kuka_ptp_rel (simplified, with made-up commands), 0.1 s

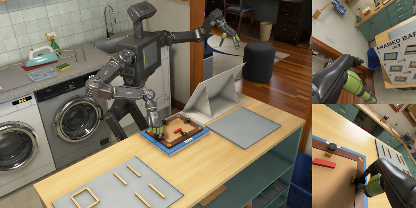R joints 51 84 -70 124 38 -75 92, 403 -420 62, -1 0 -100, 75 -66 0, 9, tips 15 30 124, 15 63 126, 6 45 63, -10 42 56, -22 42 51. L joints 75 56 -35 101 65 -102 29, 508 338 331, 0 0 -100, -100 0 0, 96, tips 15 12 123, 21 -106 124, 4 -106 125, -13 -107 122, -28 -104 102. Torso joints 462. Base. Camera 1162 -1570 1061, -48 72 -50, 85 52 -6

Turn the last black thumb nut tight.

R: PTP_REL {A1 -0.16, A2 -0.80, A3 0.26, A4 -0.18, A5 -0.09, A6 -1.90, A7 2.35}
R: GRIP(0.0)
